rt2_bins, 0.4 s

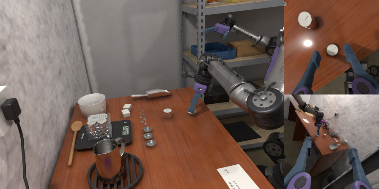R 495 -110 256, -2 100 -7, 96 4 26, 100. L 390 381 47, 31 11 -94, 33 -94 0, 64. Camera -30 1200 541, 59 -69 -42, -78 -62 -10

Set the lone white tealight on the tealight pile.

0 128 128 128 128 128 128 0 131 129 108 128 128 128 91
